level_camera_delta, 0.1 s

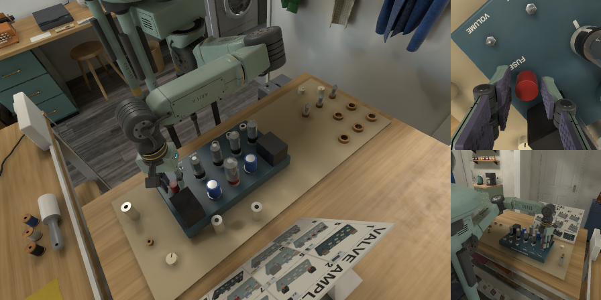R -212 553 340, 0 100 0, 100 0 0, 33. Base. Camera 655, -9 77 63, 99 12 0

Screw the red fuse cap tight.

R501500500500443500500 B500500500
